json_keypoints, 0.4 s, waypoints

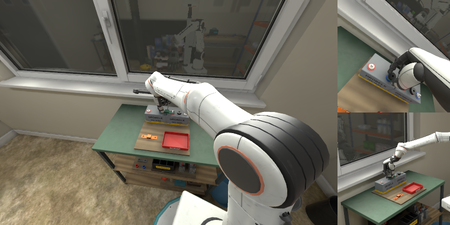R 515 477 140, -1 0 -100, 96 30 -1, 1, tips 6 51 176, 37 81 178, 8 64 114, -14 58 101, -30 56 91. Camera 16 192 644, 66 30 -69, 41 -91 0
{"arm": {"points": [515.6, 477.2, 260.2, 504.7, 474.0, 140.3, 524.5, 480.2, 140.1], "thumb": [6.2, 50.5, 176.4], "index": [36.7, 81.3, 178.2], "middle": [8.2, 63.8, 113.6], "ring": [-13.7, 57.6, 101.2], "little": [-30.2, 56.2, 90.7]}}

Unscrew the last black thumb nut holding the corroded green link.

{"arm": {"points": [516.1, 477.1, 259.6, 503.7, 473.3, 139.7, 526.5, 480.4, 139.5], "thumb": [0.5, 47.9, 176.5], "index": [42.0, 84.9, 178.2], "middle": [8.2, 63.9, 113.3], "ring": [-13.7, 57.7, 100.5], "little": [-30.1, 56.2, 90.9]}}
